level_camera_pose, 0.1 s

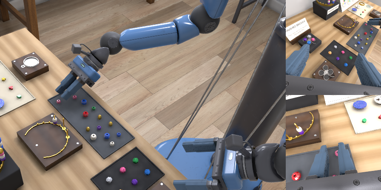R -155 816 765, -63 55 -55, -66 0 75, 22. L 174 638 410, -82 53 23, 27 0 96, 94. Base. Camera 861, 9 72 69, 99 -12 0
R461704441437555445434500575022 L544660352418553523527500596094 B500500500

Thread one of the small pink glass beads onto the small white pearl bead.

R461705443437555445434500575022 L544660353
